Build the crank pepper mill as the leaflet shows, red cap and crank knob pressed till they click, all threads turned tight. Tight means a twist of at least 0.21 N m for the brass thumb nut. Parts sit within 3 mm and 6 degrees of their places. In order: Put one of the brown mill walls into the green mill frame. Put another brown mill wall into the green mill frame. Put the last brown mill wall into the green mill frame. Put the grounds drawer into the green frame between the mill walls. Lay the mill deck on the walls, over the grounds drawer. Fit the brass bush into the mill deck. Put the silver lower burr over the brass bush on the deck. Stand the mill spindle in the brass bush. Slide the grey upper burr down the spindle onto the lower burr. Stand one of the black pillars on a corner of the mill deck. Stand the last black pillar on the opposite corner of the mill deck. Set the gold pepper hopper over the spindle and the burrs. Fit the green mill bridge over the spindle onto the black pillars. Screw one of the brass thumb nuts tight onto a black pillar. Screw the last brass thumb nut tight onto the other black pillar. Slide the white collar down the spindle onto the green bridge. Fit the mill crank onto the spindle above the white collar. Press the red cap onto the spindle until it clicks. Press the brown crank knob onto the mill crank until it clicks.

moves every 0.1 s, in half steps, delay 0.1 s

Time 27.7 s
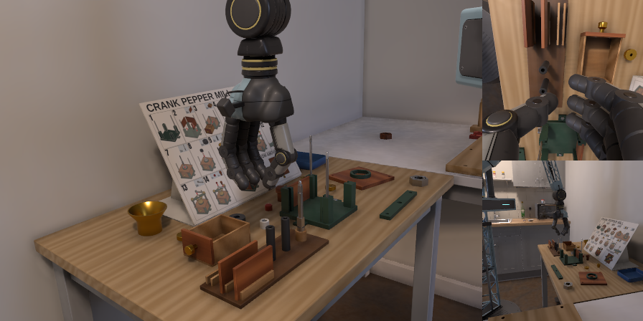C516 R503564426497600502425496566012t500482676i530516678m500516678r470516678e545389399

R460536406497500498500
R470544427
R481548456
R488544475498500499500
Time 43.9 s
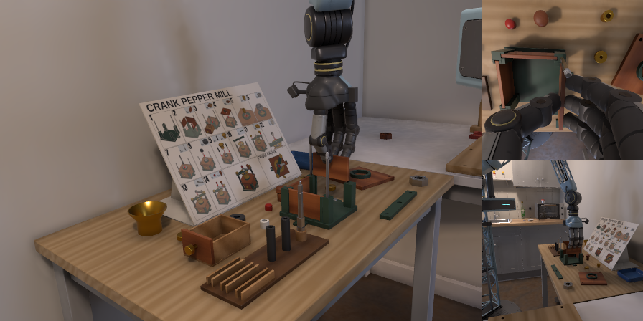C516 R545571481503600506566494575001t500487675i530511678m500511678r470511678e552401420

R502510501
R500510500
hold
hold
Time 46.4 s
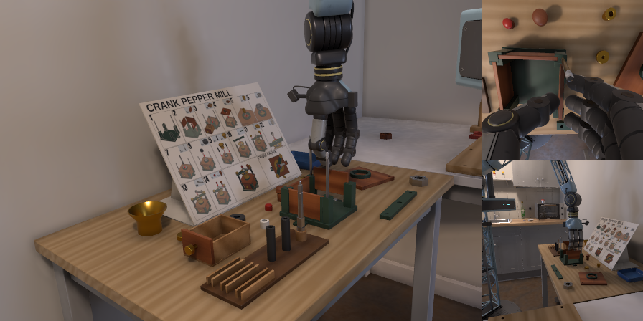C516 R545570481503600506566494575009t500483676i530515678m500515678r470515678e551401419

R457406464498450499500
R423442439497424501500i500503500
R407474426497410501500
R411492428498406499500
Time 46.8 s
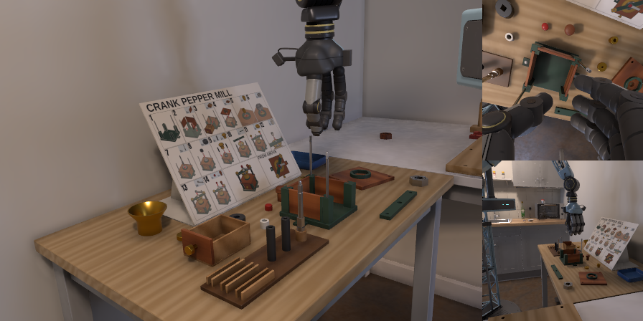C516 R536550474501600506537494593026t500474676i530524678m500524678r470524678e556386406

R416500432498406499500
R419504434496406499500
R421506438496406499500
R425508440497406501500
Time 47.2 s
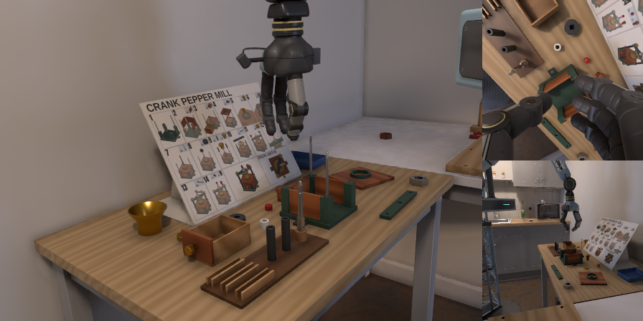C516 R518549459498600504470495595027t500474676i530524678m500524678r470524678e556384403

R425510440497406501500
R426512441498408499500
R426518441498408499500
R425522440500406500500
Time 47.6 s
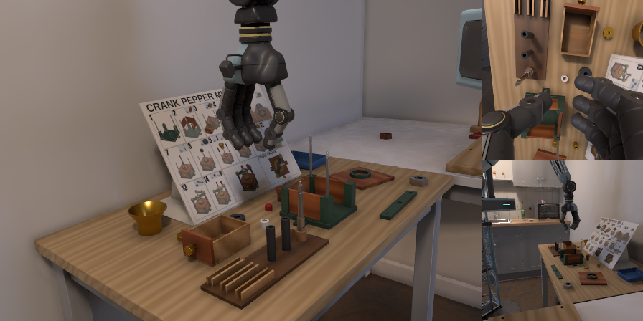C516 R502551447498600501416497554027t500474676i530524678m500524678r470524678e555386405

R426530441500406500500
R426536441498406499500
R428550442498408499500e454552515
R432562447500412500500e448560513
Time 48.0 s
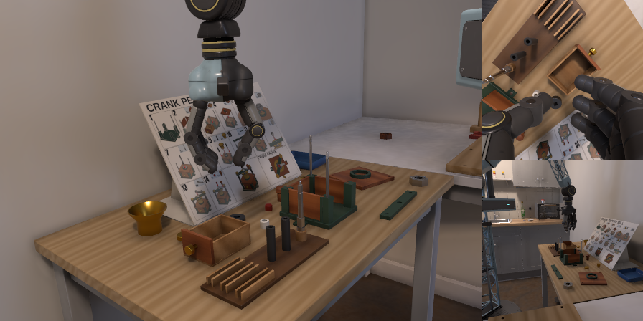C516 R486558434499600499401498488027t500474676i530524678m500524678r470524678e549393409

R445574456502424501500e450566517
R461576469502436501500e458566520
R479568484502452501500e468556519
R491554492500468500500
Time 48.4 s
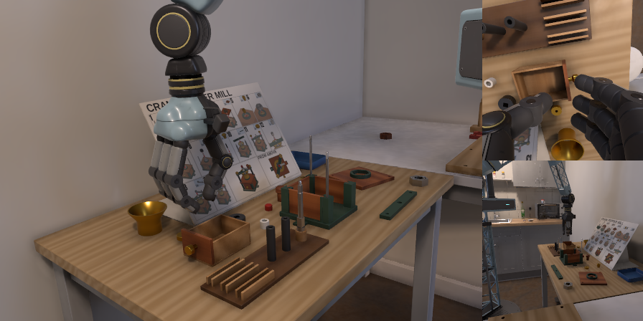C516 R474572425500600499423499436027t500474676i530524678m500524678r470524678e538407412

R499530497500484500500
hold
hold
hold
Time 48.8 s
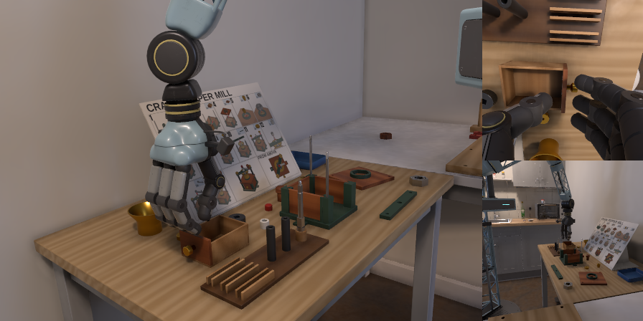C516 R473580424500600499434500425027t500474676i530524678m500524678r470524678e535413414

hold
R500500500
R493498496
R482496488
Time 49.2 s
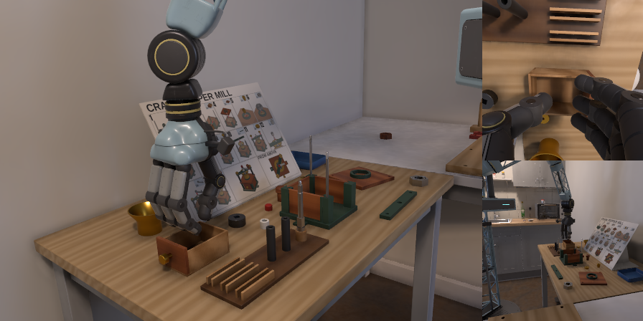C516 R473580424500600499434500425027t500474676i530524678m500524678r470524678e535413414

R471494478
R463496473502500501500
R461500472
R468506476
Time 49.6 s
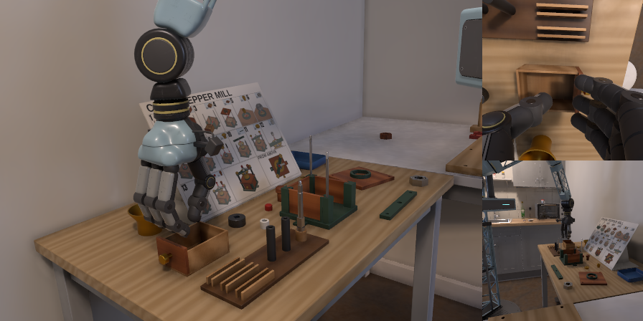C516 R467579420500600500434500425027t500474676i530524678m500524678r470524678e532414412

R478506483
hold
hold
hold
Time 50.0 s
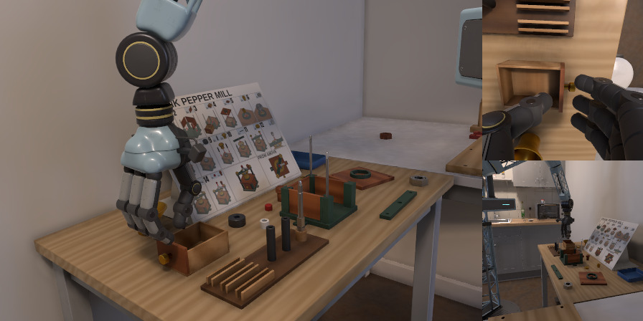C516 R462580416500600500434500425027t500474676i530524678m500524678r470524678e529416409

hold
R500512500t500501500i500498500m500498500r500498500
R502526501t500504500i500495500m500495500r500495500
R502534501
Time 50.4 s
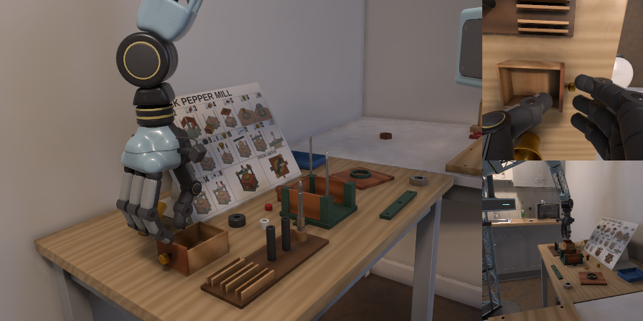C516 R462580417500600500434500425027t500474676i530524678m500524678r470524678e529416409

R500530500499500502500t500504500i500495500m500495500r500495500
R500522500t500504500i500495500m500495500r500495500
R500514500t500504500i500495500m500495500r500495500
Rt500504500i500495500m500495500r500495500
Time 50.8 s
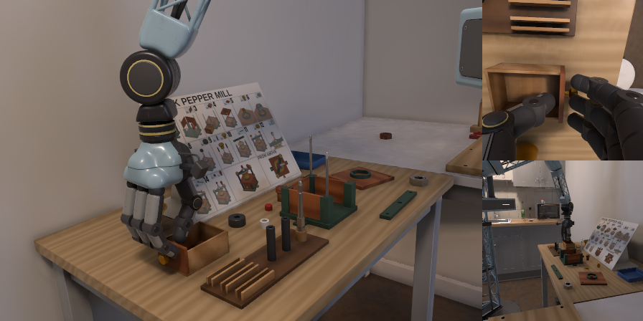C516 R462587417499600499434499425017t500478676i530518678m500518678r470518678e527421410

R501502498t500504500i500495500m500495500r500495500
Rt500504500i500495500m500495500r500495500
Rt500504500i500495500m500495500r500495500
Rt500504500i500495500m500495500r500495500
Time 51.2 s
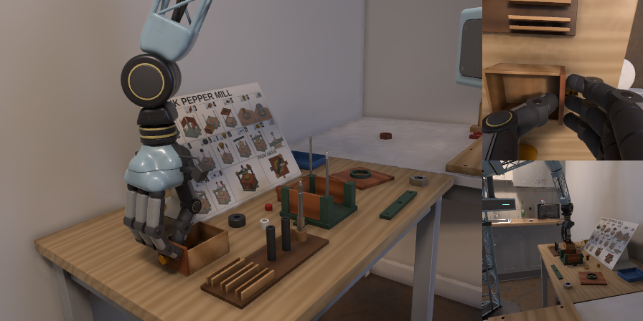C516 R463588417499600499434499425007t500482676i530513678m500512678r470512678e527421410

Rt500501500i500499500m500499500r500499500
Rt500507497i500497498m500497498r500497498
Rt500514493i500494496m500494496r500494496
R500498500500502500500t500519491i500491496m500491496r500491496
R502484501500512500500r500491496
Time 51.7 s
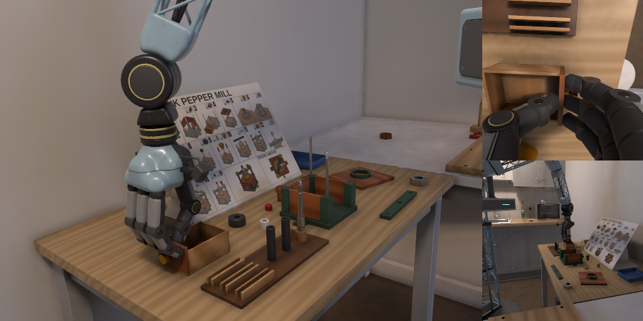C516 R463588417499600499434499425003t500484675i530510678m500510677r470510678e527421410

R503470502500528500500
R511458509500548500500i500491496
R519450515500566500500m500491496
R533446527500580500500
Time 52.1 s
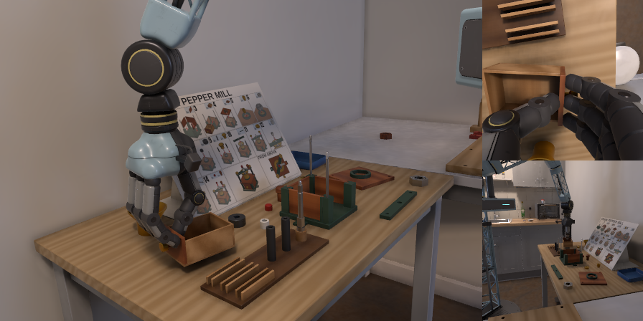C516 R464581418499600500417499445002t500485675i530510678m500510678r470510677e528417408

R544442534500590500500
R555442539498594499500
R562444544498594499500
R568448546499594497500
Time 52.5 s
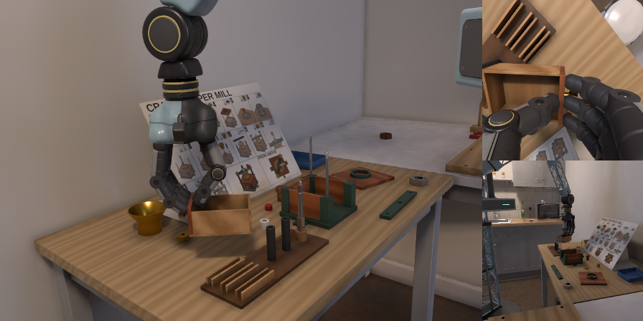C516 R475568426498600500401498516002t500485675i530510677m500510677r470510677e535402402

R573450546501594498500
R574454547501594498500
R576456548500596500500
R578458549500596500500
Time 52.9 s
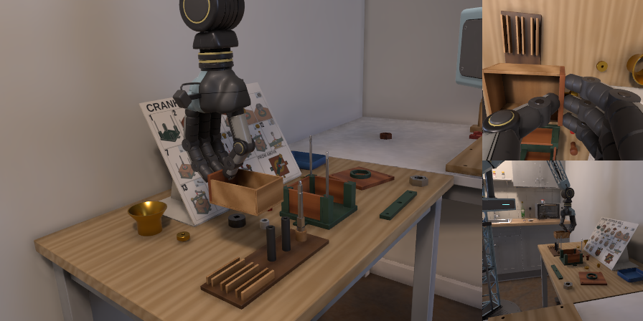C516 R489560435499600501428499569002t500485675i530510677m500510677r470510677e540394398

R580460549499594497500
R582462550499594497500
R582466550501594498500
R582466550501594498500e513480480
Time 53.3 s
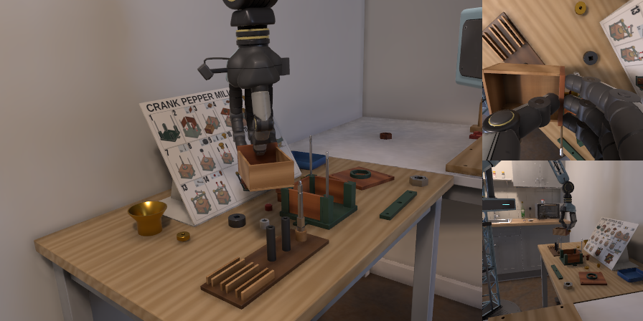C516 R508551447500600501498499600002t500485675i530510677m500510677r470510677e547385394

R580466549501594498500e509484482
R581470547500594500500e507488486
R581472547500594500500e506492492
R581476544499594497500
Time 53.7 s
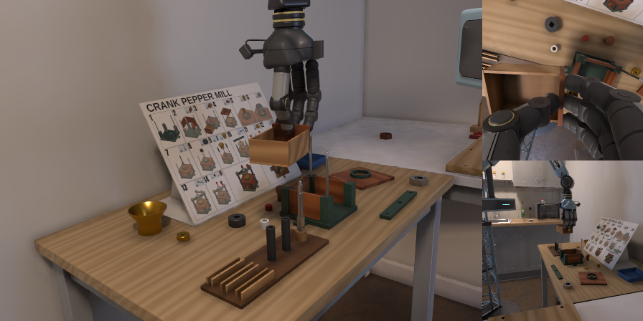C516 R523545456500600501556499583002t500485675i530510677m500510677r470510677e549382392

R579482543499594497500
R580496539499594497500
R582508533501594498500
R580528517501594498500
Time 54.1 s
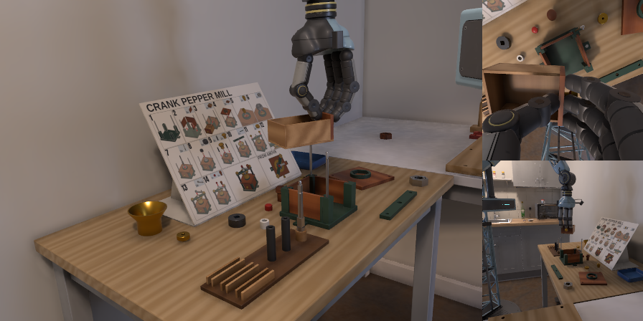C516 R540542464501600500596499528002t500485675i530510677m500510677r470510677e549382392

R577546501501594498500
R565566474499588497500
R551576452500578500500
R533574443500560500500
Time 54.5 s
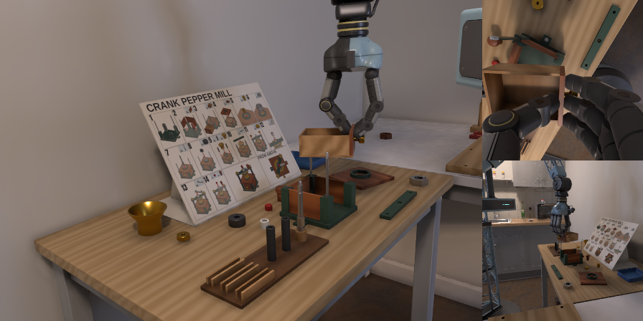C516 R556556461501600499590498457002t500485675i530510677m500510677r470510677e544390399

R520564448501544498500
R510552463501530498500
R504540479500520500500
R501522491500510500500
